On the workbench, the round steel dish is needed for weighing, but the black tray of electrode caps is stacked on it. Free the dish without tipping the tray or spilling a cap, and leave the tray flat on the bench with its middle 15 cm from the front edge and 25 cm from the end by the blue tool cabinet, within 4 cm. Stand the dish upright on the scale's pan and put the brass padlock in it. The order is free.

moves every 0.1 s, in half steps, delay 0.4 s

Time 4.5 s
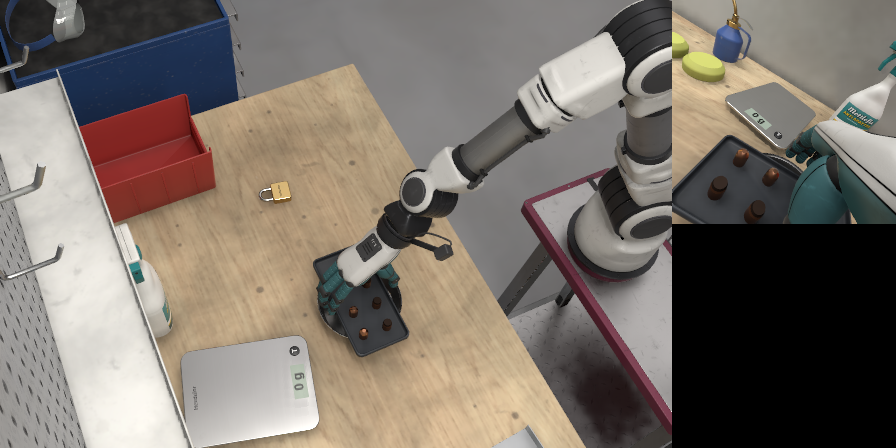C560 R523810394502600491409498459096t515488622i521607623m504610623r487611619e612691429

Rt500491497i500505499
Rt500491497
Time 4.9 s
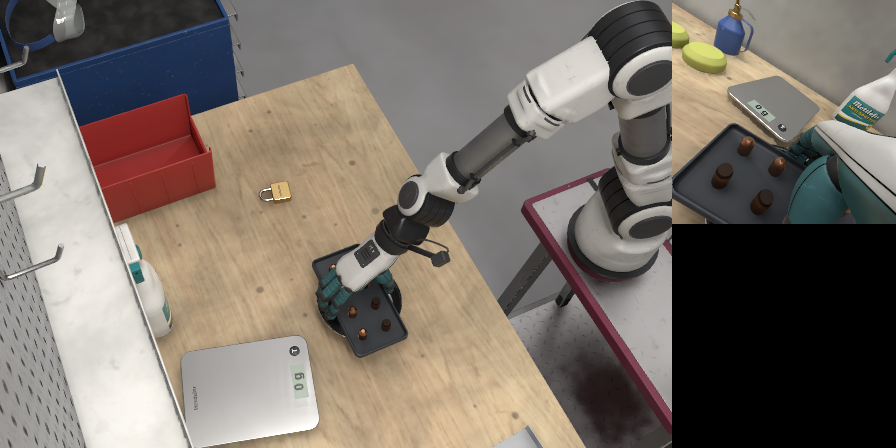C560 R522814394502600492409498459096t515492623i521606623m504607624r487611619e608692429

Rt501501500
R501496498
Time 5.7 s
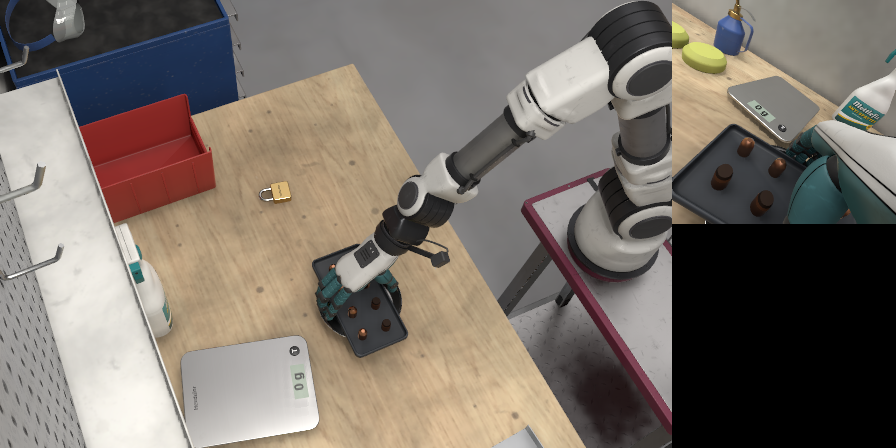C560 R522814394502600492409498459096t516485621i521609622m504610624r487611619e608692429

Rm500490501
Rt500497499i500495501m500498501r500491501
Rt500504501i500492502m500497501r500498501
Rt500513503i500489502m500495501r500498501
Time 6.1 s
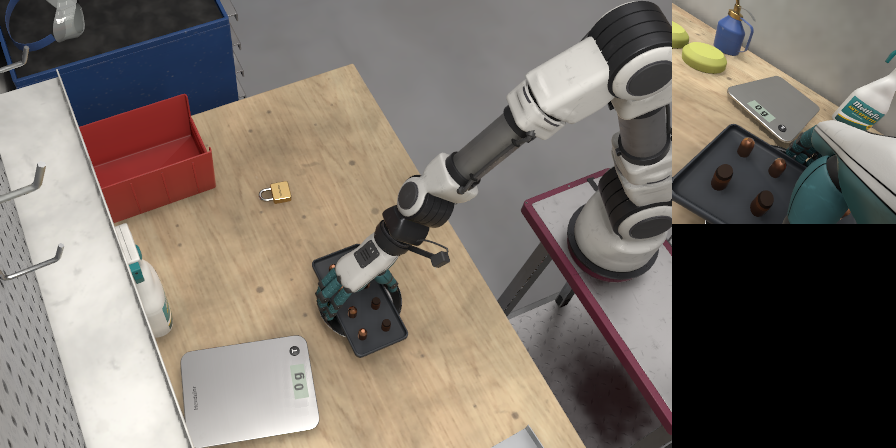C560 R522814394502600492409498459096t515486621i521607623m504607624r487608620e608692429

Rt500518504m500495501
Rt499518503i500490501m500495500r501500500
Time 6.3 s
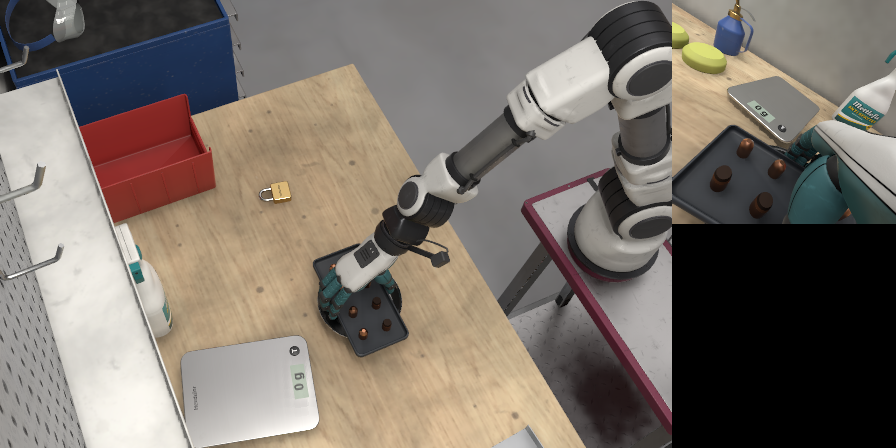C560 R522814394502600492409498459096t515489623i521602624m504601624r487601621e608692429

Rt499518503
Rt499515503i500490502
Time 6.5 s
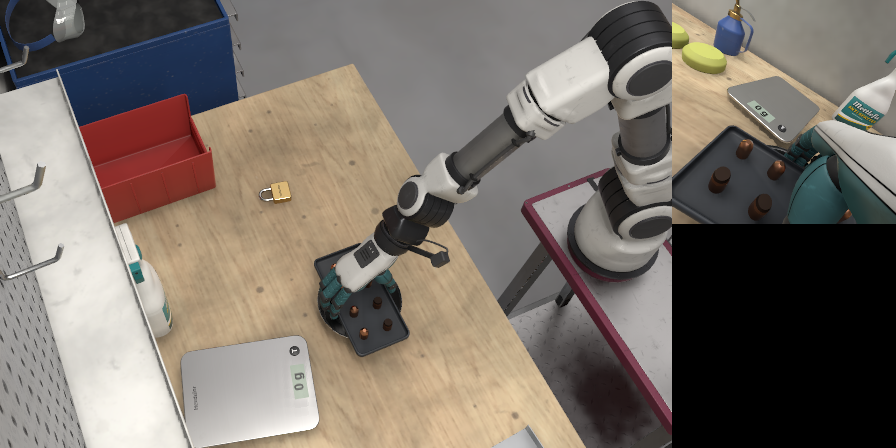C560 R522813394502600492409498459096t515487622i521600625m504600625r487599621e608692429

Rr500499500
Rt499513502
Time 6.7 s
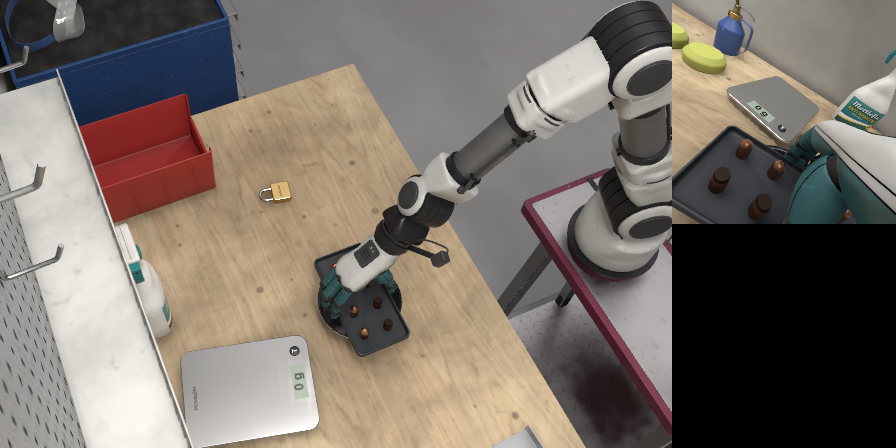C560 R522813394502600492409498459096t516488622i521599625m504599626r487600622e608692429

Rt499515503
R501492498m500494501
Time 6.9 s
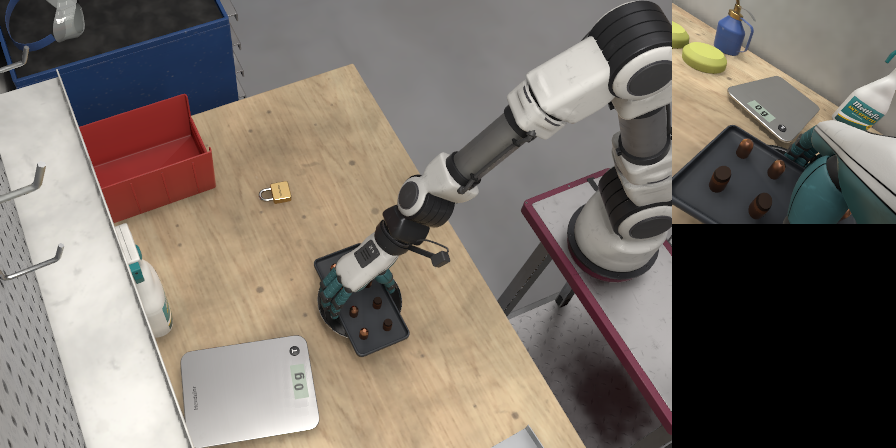C560 R522813394502600492409498459096t516489623i521600625m504600625r488601622e608692429

R502484500
R502476501t500517503
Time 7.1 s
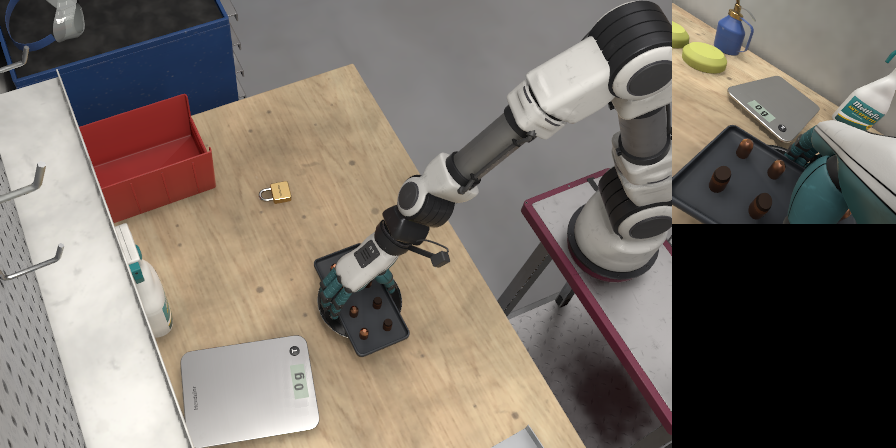C560 R522813394502600492409498459096t515489623i521600625m504600625r488601622e608692429

R501468506
R500466510
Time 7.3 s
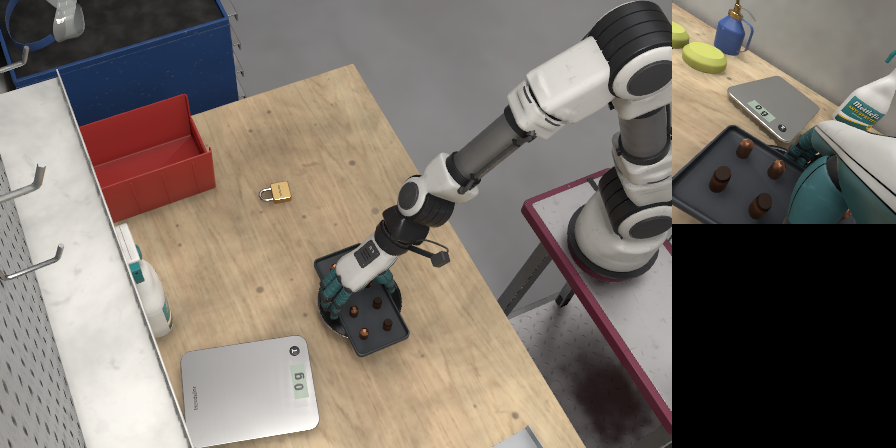C560 R522813394502600492409498459096t515489623i521600625m504600625r488601621e608692429

R500472516
R501484514
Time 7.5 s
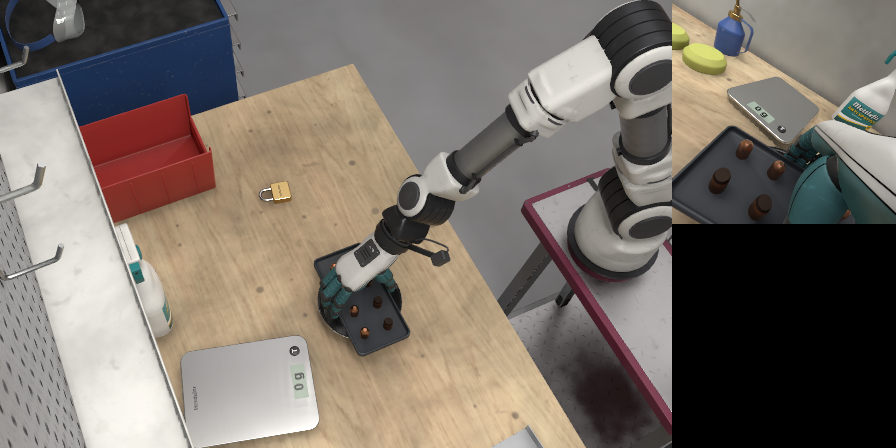C560 R522812394502600492409498459096t515488623i521599625m504600626r488601621e609692429

R502492508
hold
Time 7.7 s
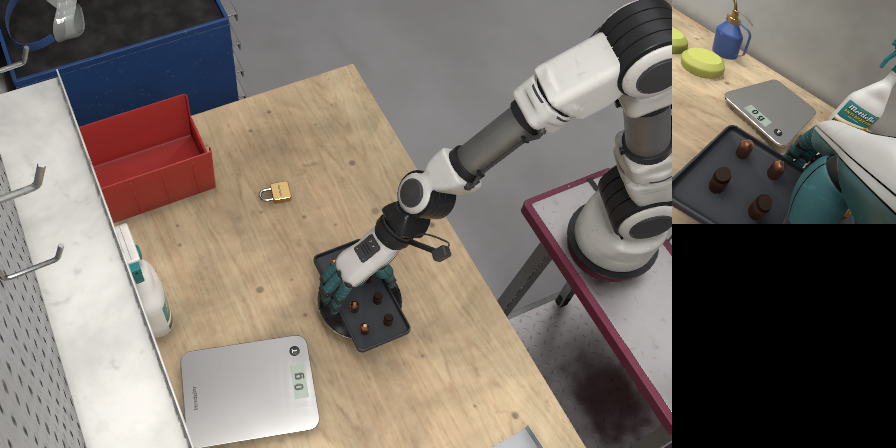C560 R522809395502600492409498459096t515489623i521600625m504600626r488601621e611691429

hold
R503496514
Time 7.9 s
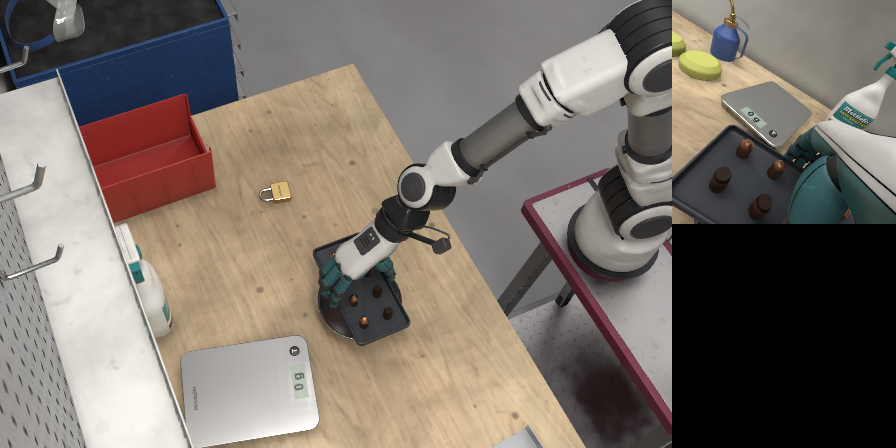C560 R522807397502600492409498459096t515489623i521600625m504600626r488601621e613691429

R501496529
R498496542
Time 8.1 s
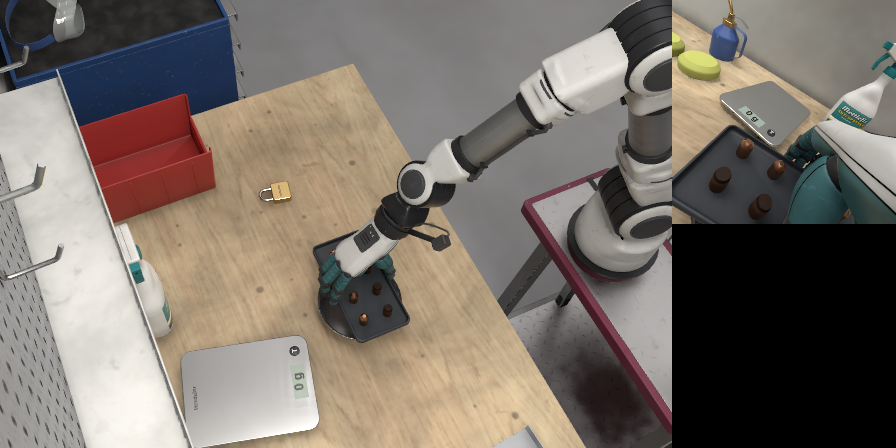C560 R522806398502600491409498459096t515489623i521600625m504600626r488601621e613690429

R498498552
R499498564
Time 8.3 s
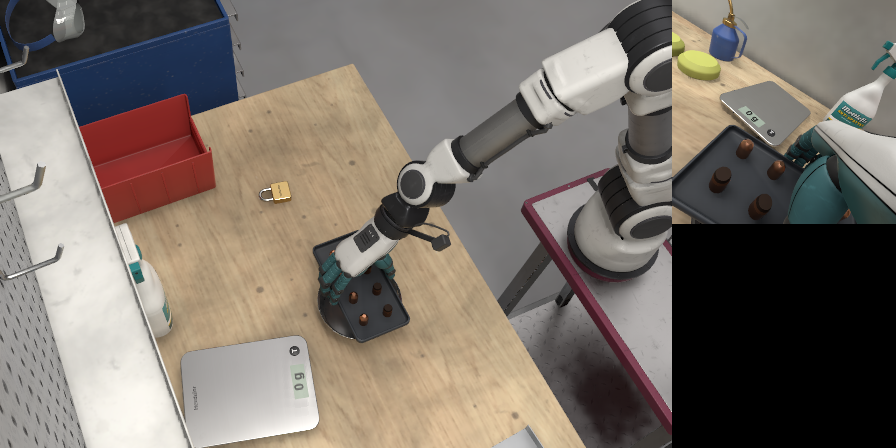C560 R522806398502600492409498459096t515489623i521600625m504600626r488601621e613690429

R497498573
R497498581
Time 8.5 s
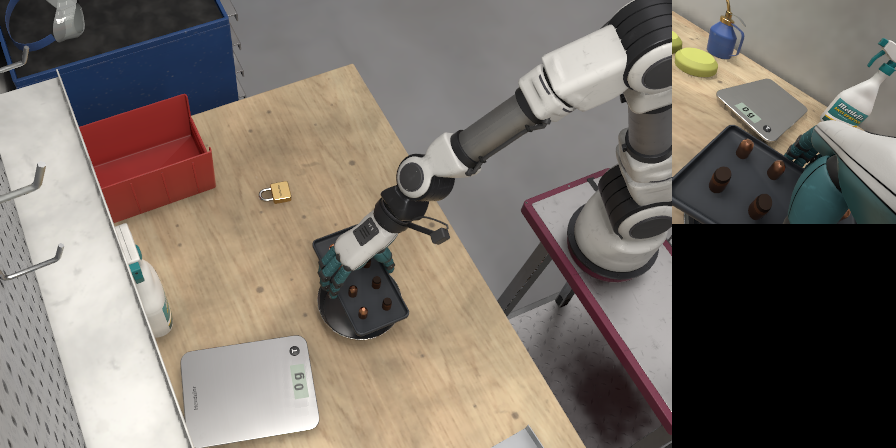C560 R522806402502600492409498459096t515489623i521600625m504600626r488601621e614690430

R495498592
R494498596
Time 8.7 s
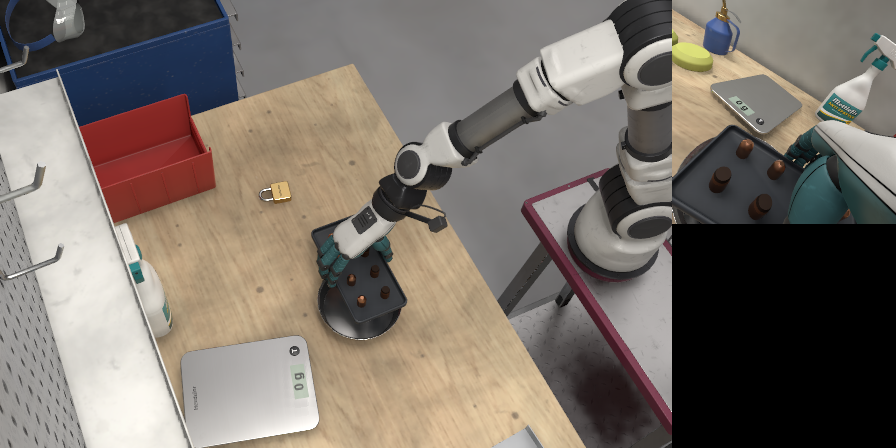C560 R521807408502600492409498459096t515489623i521600625m504600626r488601621e613690432

R496498594
R496498594
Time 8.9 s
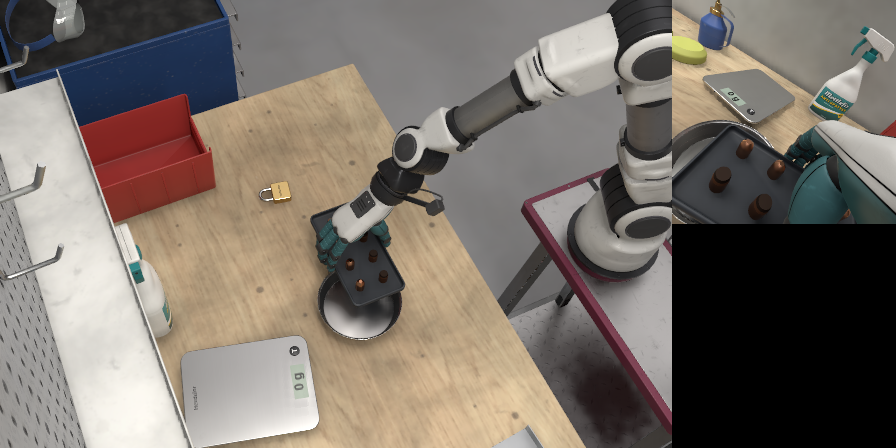C560 R520807416502600491409498459096t515489623i521600625m504600626r488601621e613690434

R494498594
R494500596t501516503r499498500
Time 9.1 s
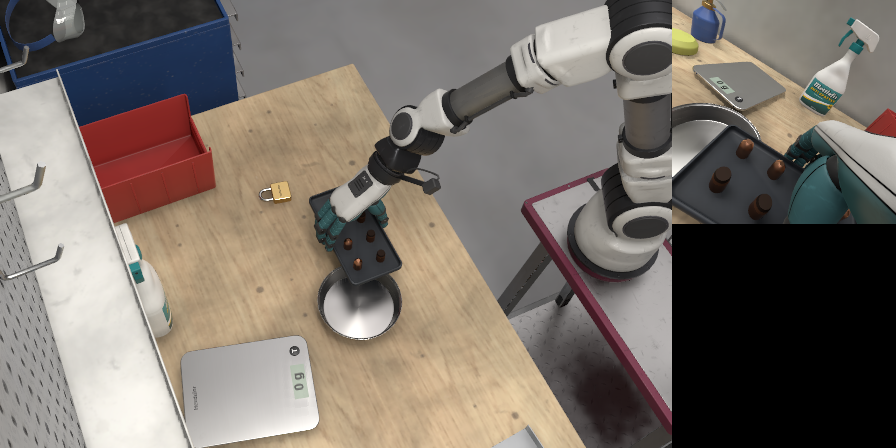C560 R520807427502600491409498459096t515489623i521600625m504600626r488601621e612691437

R496502594
R496512585
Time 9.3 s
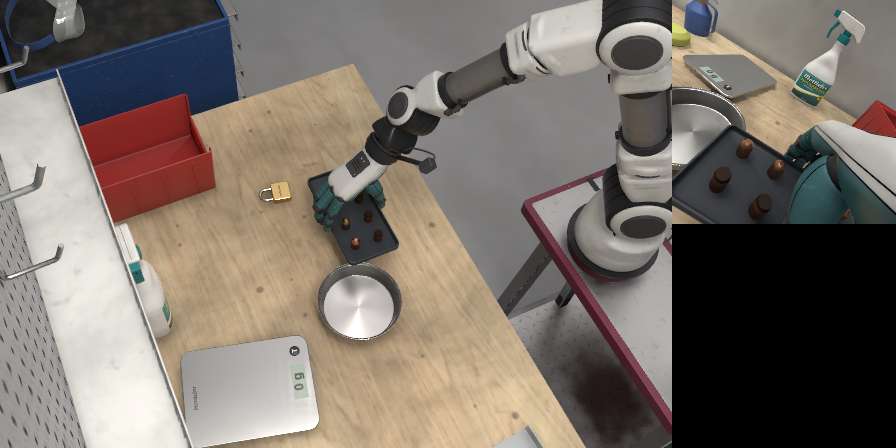C560 R519807437502600491409498459096t515489623i521600625m504600626r488601621e610691440

R497522575
R499532554
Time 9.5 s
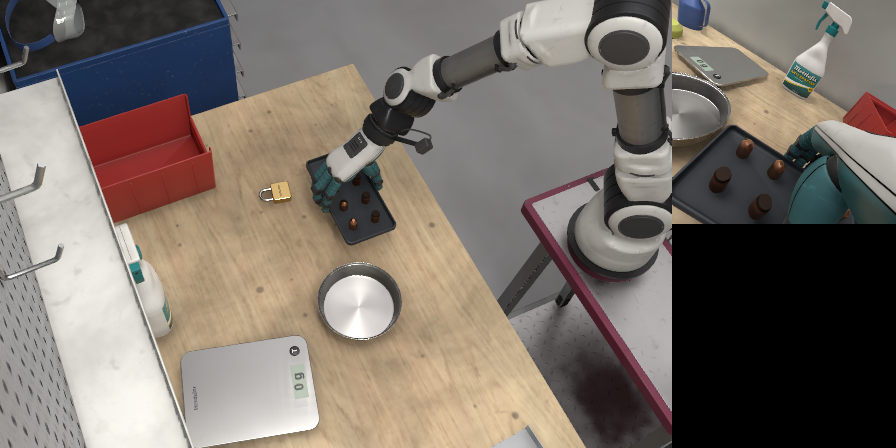C560 R518808448502600491409498459096t515489623i521600625m504600626r488601621e608692443

R499538537
R500538518
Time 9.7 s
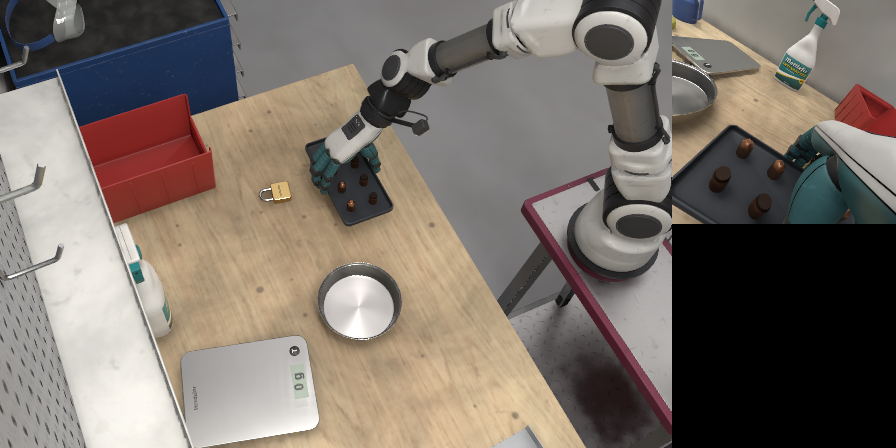C560 R517809458502600491409498459096t516489623i521600625m504600626r487600621e606694446

R502532510
R502522501t499517503e486512520
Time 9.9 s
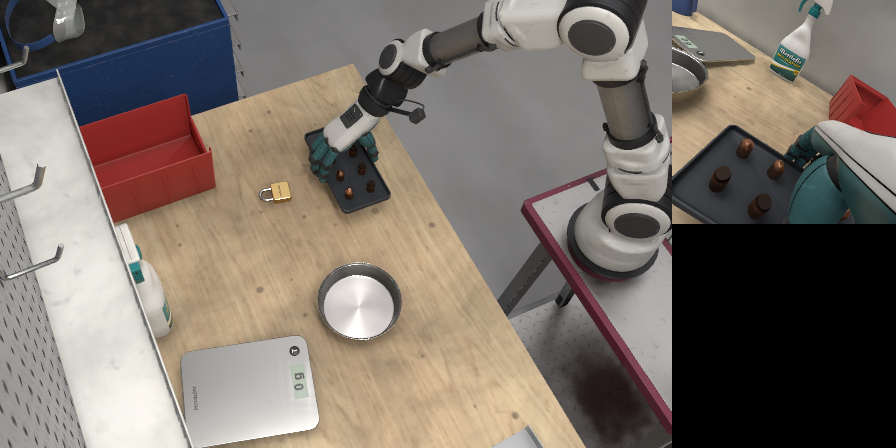C560 R517813465502600491409498459096t516489623i521600625m504600626r487600621e602696450

R502514500t499513502i499492501m500495500e492508516
R504508501t500504501i500497500m500498500r500499500e494506508
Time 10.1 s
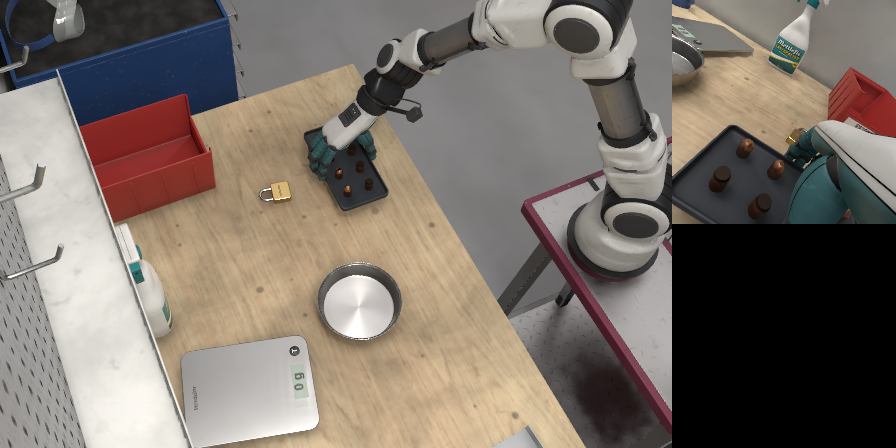C560 R517817469502600491409498459096t516489623i521600625m504600626r487600621e598698453

Rt500499500i500501500m500501500r500501500
R502500500500500500500t500496500i500502501m500503501r500503500
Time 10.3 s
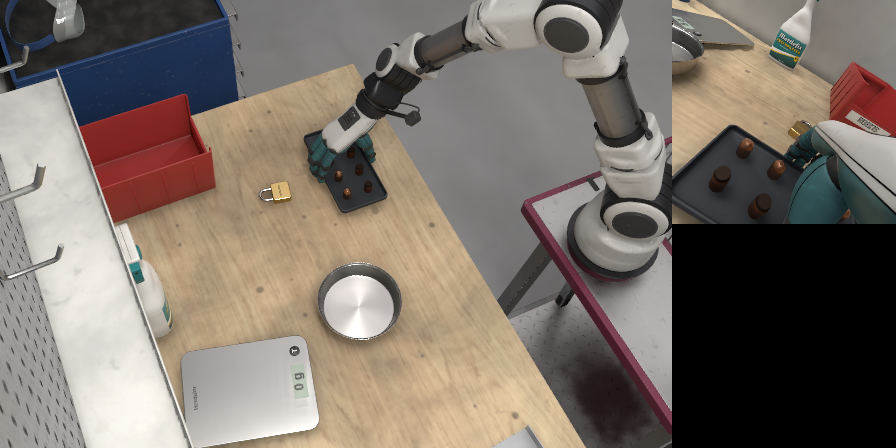C560 R516821469502600491409498459096t516489623i521600625m504600626r487600621e596700455

Rt500496499i500504500m500505501r500503500
Rt500492496i500510496m500514496r500511497
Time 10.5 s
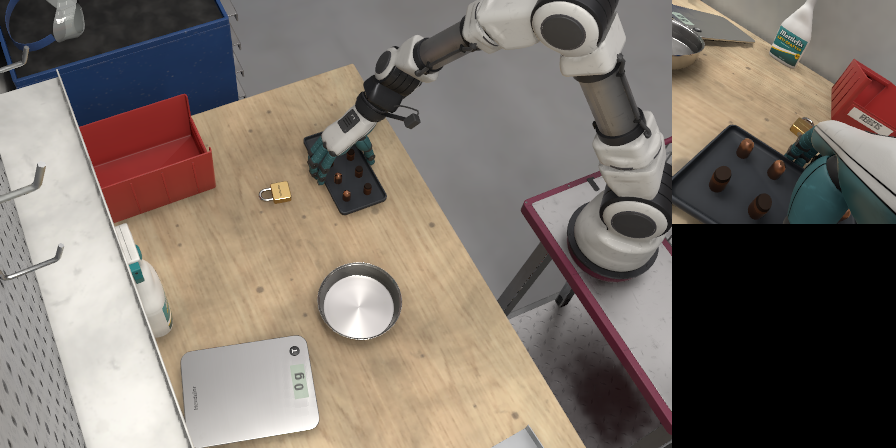C560 R516823470501600491409498459096t516489623i521600625m504600625r487600621e595701457

Rt500496497i500508496m500515495
Rt499498498m500512494
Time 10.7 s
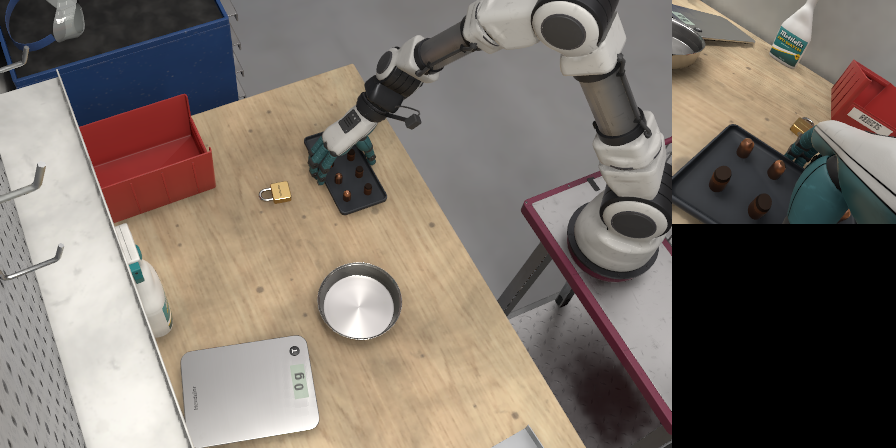C560 R517823470501600491409497459096t516487622i521601625m504600625r487601621e595701457

R503494497t502501500m500501499
R503480497t501502501m500496502
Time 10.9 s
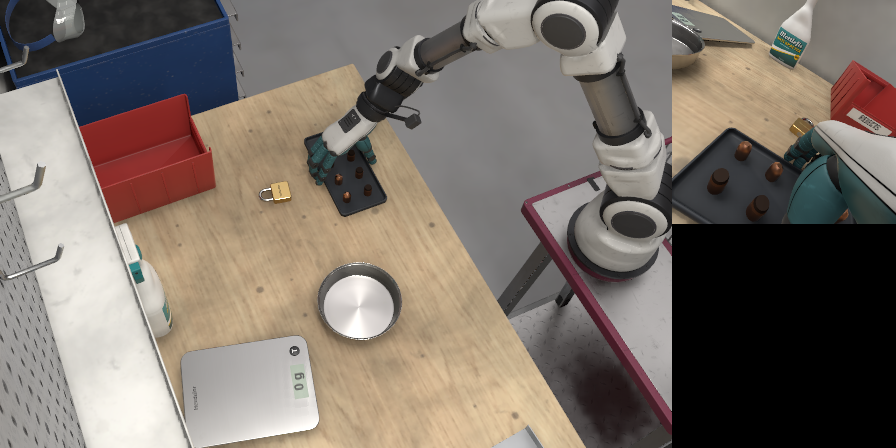C560 R516823470501600491409497459096t516484622i521604625m504603626r487603621e595701457

R504464499t499497499i500495503m500493504r501495503
R502448500t498504502i500489504m500487504r501489503
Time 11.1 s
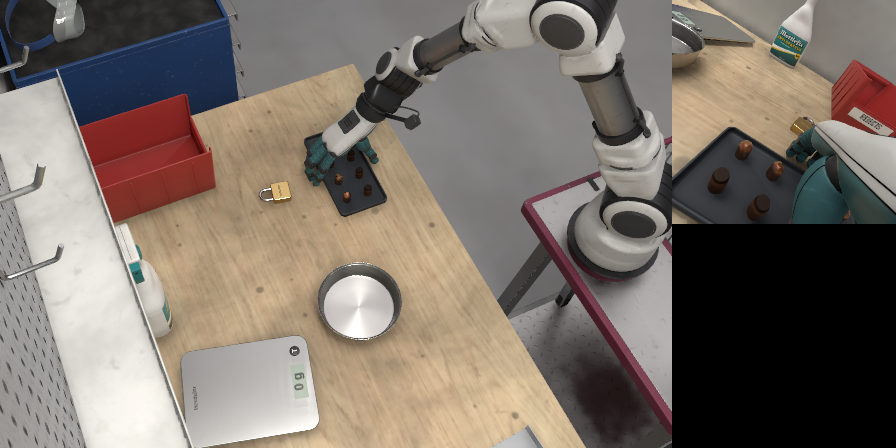C560 R516823470501600491409497459096t516480619i521610622m504614622r487611619e595701457

R501438496498502499500t499513505i500487504m500487503r500489503
R499432478494508493500i500489502m500489501r500489501
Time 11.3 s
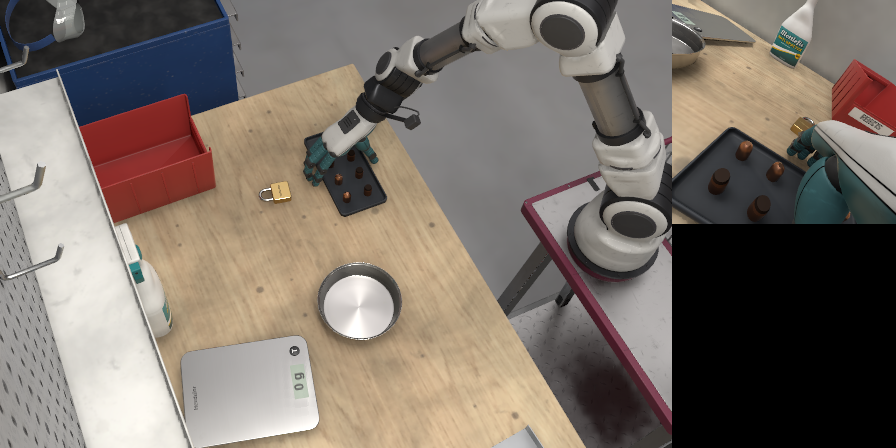C560 R517823469501600491409498459096t517481620i521611621m504615621r487612618e595701457

R495438462489516488500t500510502i500487500m500488500r500487500
R492456449484524485500t500507501i500488500m500488500r500488500
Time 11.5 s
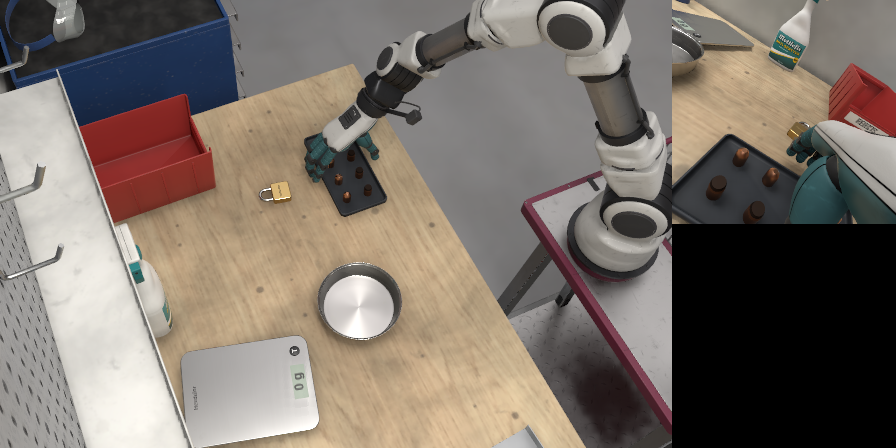C560 R517819470501600491409498459096t516480620i521609623m504611623r487610620e597700456

R490474443482528484500t500504500i500489500m500488500r500488500
R487482439482528484500t500512500i500488500m500488500r500488500
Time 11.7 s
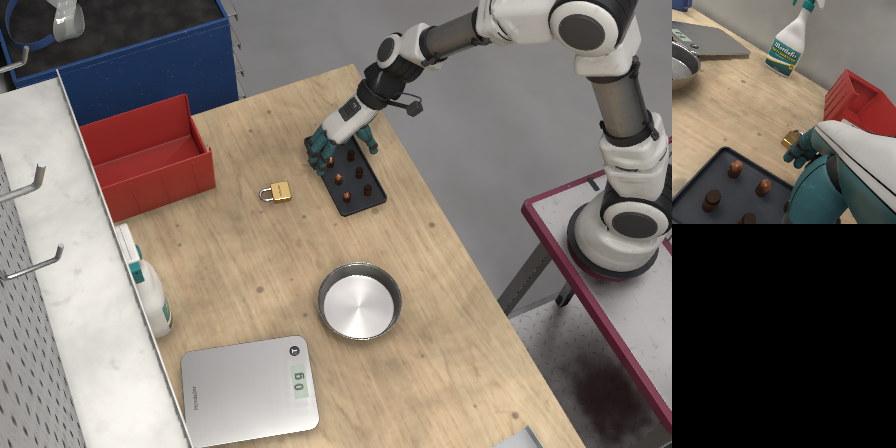C560 R516812469502599490408498460096t515488623i521600625m504601625r487601622e600698454

R489484439482528484500i500488500m500488500r500488500
R490488441481528482500t500510500i500488500m500488500r500488500
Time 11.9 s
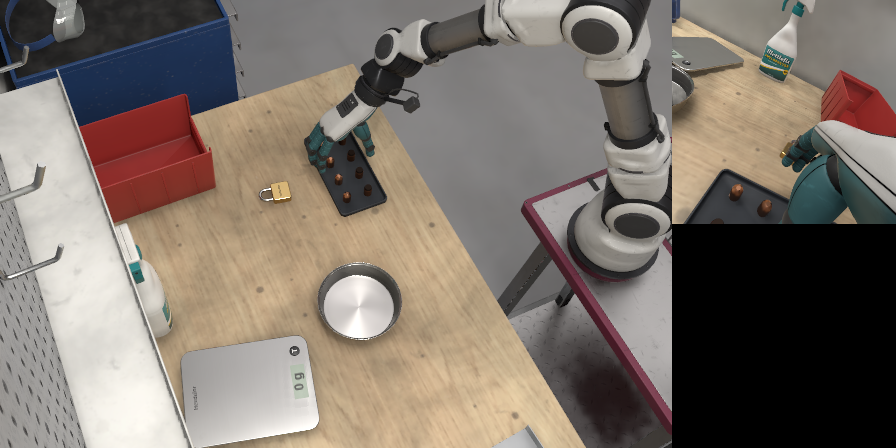C560 R516806464506599485406501467082t515495625i521591625m504594625r488593622e603696450

R489490439481528482500t500510500i500488500m500488500r500488500
R492494440481528482500t500510500i500495500m500490500r500495500
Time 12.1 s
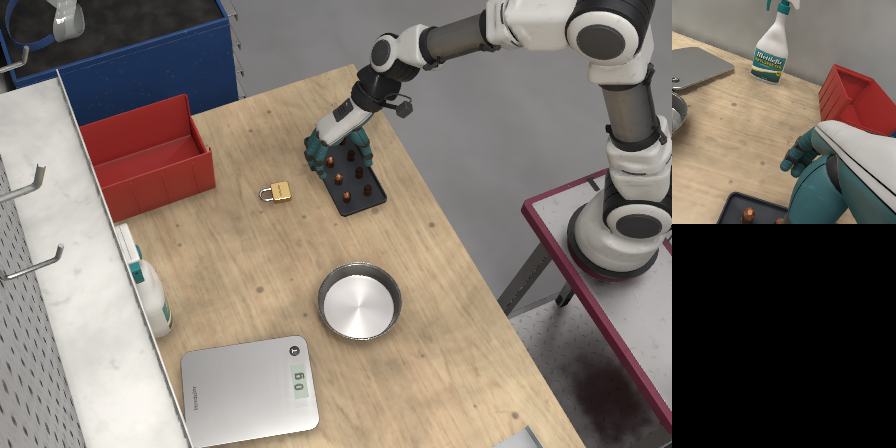C560 R514804457511597477403505477073t515498625i521585626m504586625r488586622e604695447

R492494440482528484500t500510500i500495500m500495500r500495500
R492496440482528484500t500511500m500497500r500497500
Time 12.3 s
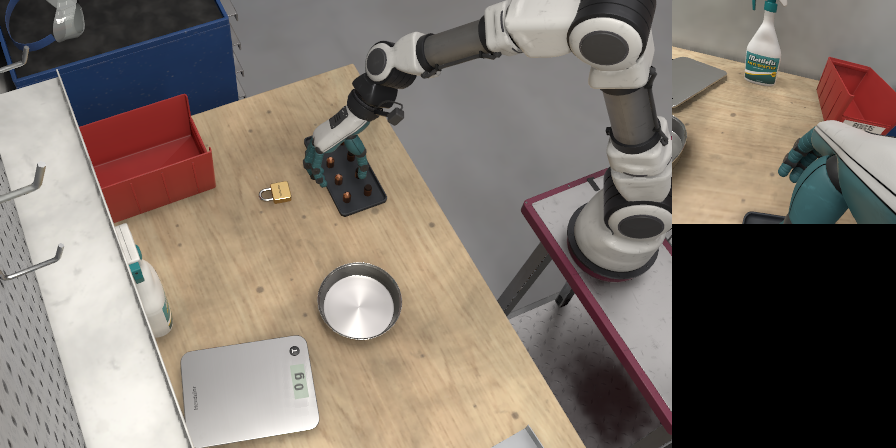C560 R513802450514594469401510487056t515507625i521577625m504578625r488578622e604695444

R492498440481528482500t500504500i500499500m500499500
R492500440481528482500t500505499i500496499m500497499
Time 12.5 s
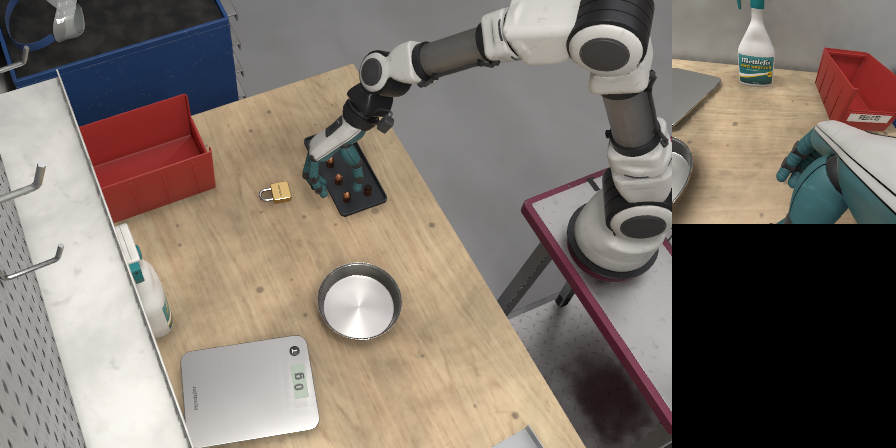C560 R512802443517591461401517496043t515512625i521569626m504571625r488570622e603695442

R492502440482528484500t500505500i500499500m500499500
R492504440482526484500t500506499i500497500m500499500
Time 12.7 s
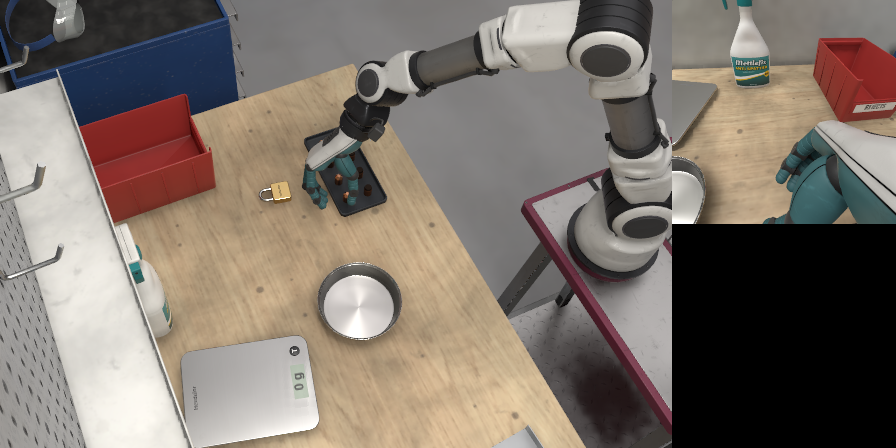C560 R510801437518586453403523506035t515518625i521568626m504568625r488569622e602695439

R494504442482526484500t501511498i500495499m500498500
R496504448484524485500t500501500i500501500m500501500
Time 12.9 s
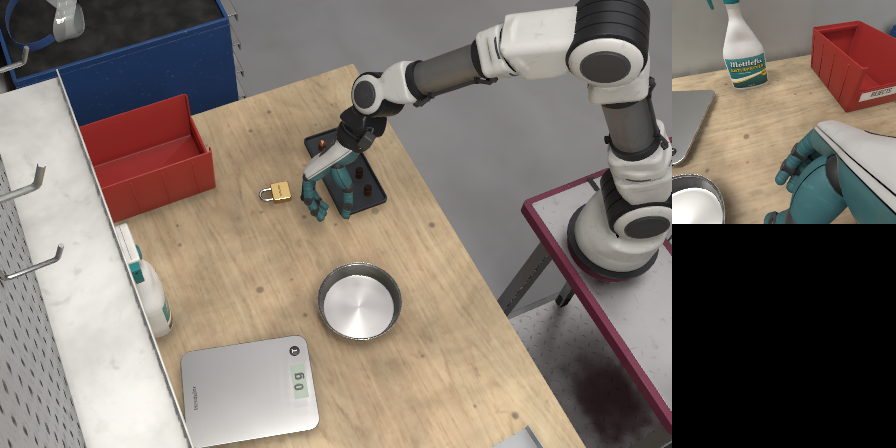C560 R509801430519581445406531514030t515522625i521567626m504567625r488567622e601695437

R495504454487520487500
R495504462489518488500t499496501
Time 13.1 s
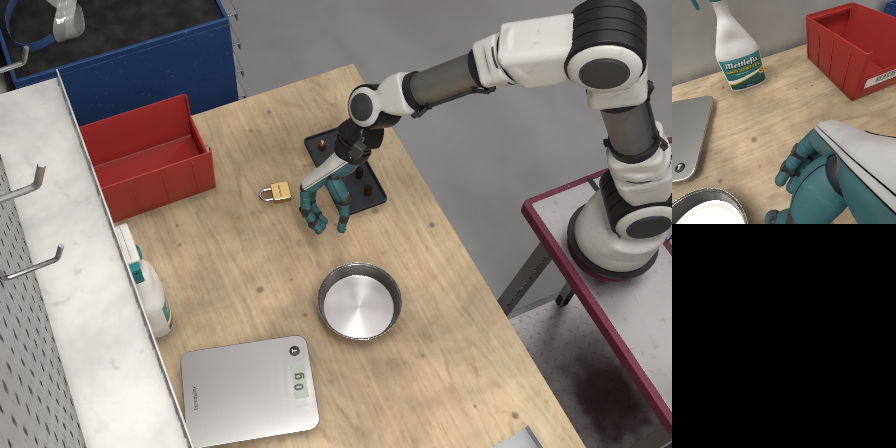C560 R508802423517576438410538521025t515525624i521565625m504566625r488567622e600696435

R497504470492514492500
R500500482495508497500
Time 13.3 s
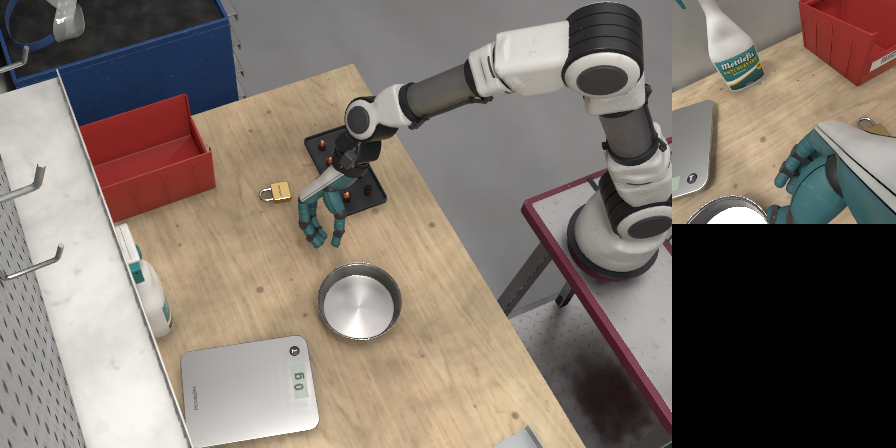C560 R507803417515571431415545527017t516531623i521562625m504565625r488567622e599696433

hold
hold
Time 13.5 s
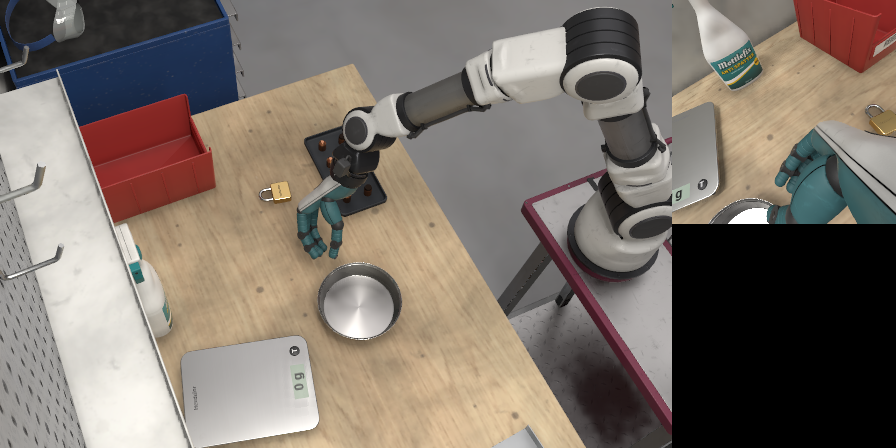C560 R506803412514567427419551531022t515528624i521565625m504566625r488567622e598697431

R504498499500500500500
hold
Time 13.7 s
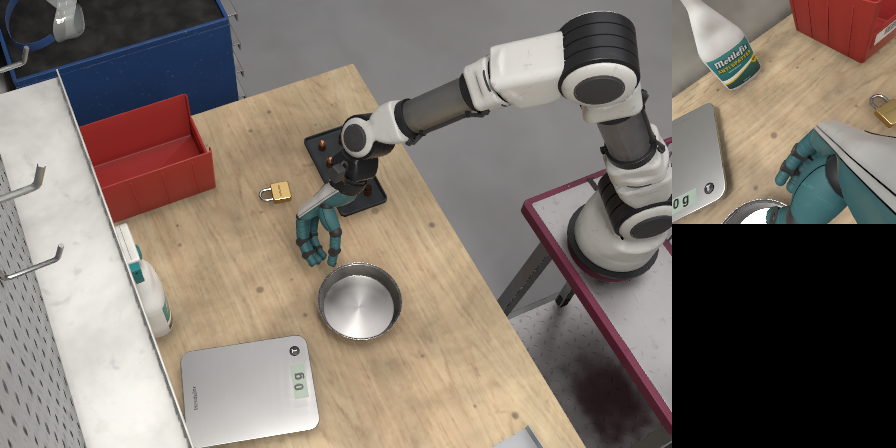C560 R505804409512564424422554533024t515527624i521566625m504567625r488567622e597698430

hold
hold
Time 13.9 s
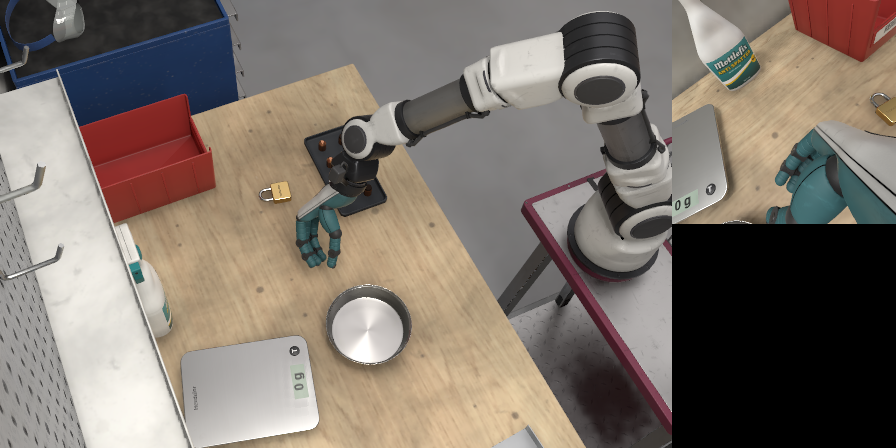C560 R505804409512564424422554533024t515527624i521566625m504567625r488567622e597698429

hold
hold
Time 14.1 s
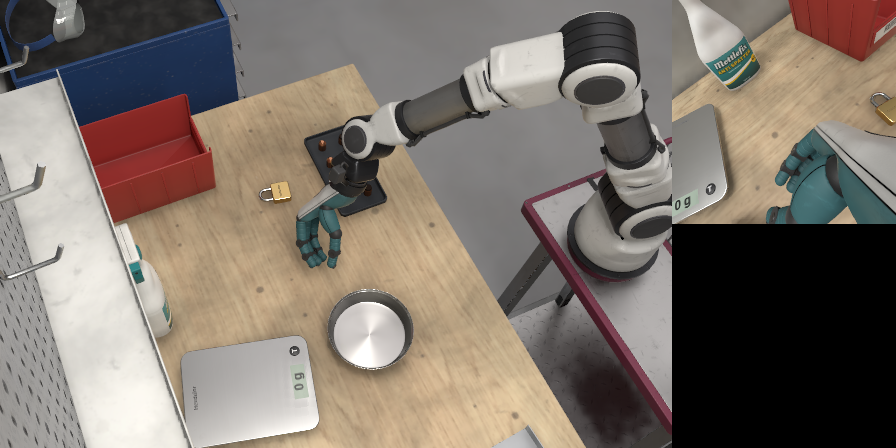C560 R505804409512564424423554533024t515527624i521566625m504567625r488567622e597698429

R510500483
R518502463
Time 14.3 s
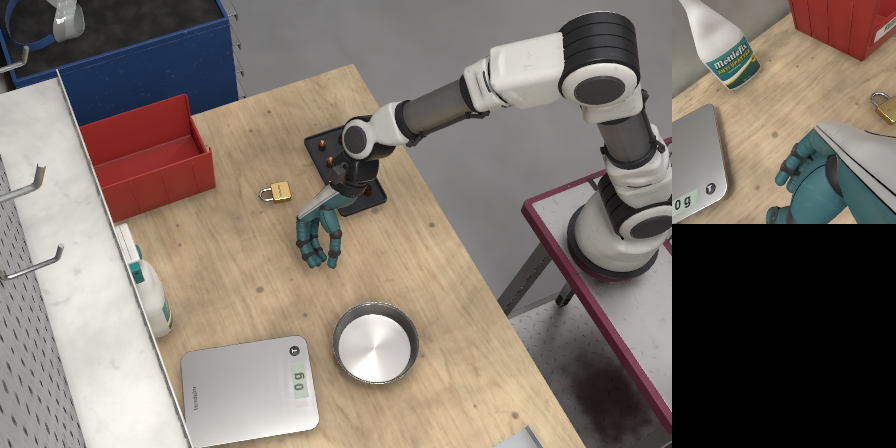C560 R506804409512564424423554533024t515527624i521566625m504567625r488567622e597698429

R523506443
R527510434
R529518431
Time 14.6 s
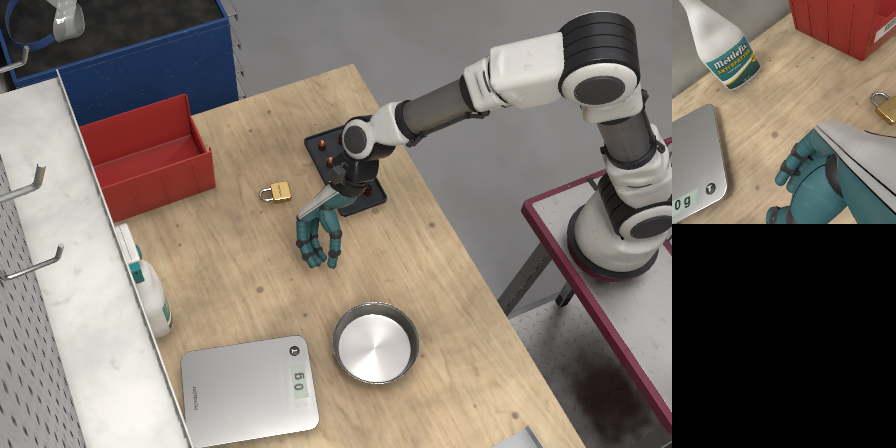C560 R506804408512564424423554533024t515527624i521566625m504567625r488567622e597698429

R528526436
R523536458
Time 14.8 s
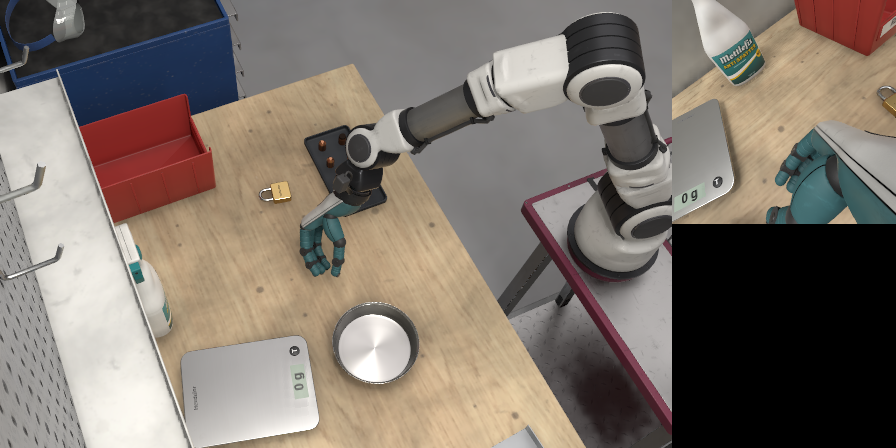C560 R508805403512564424422554533024t515527624i521566625m504567625r488567622e598697428

R516542480
R510536491
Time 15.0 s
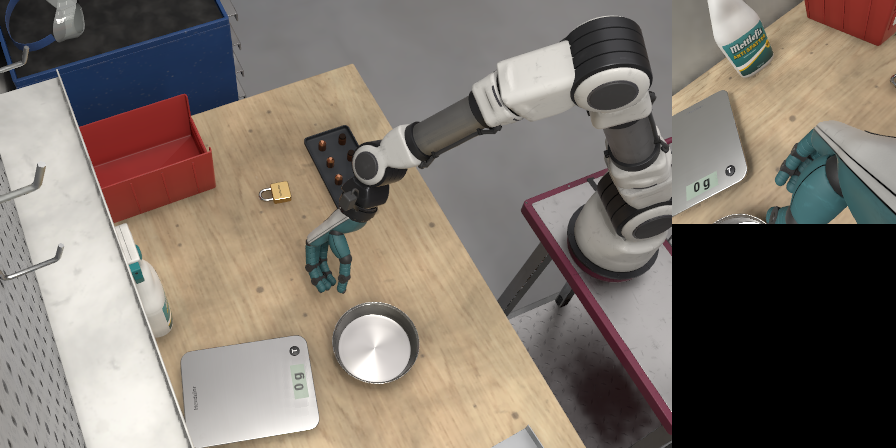C560 R510807396512564424423554533024t515527624i521566625m504567625r488567622e599697426

R509522494e485510495
R507510496e490506494
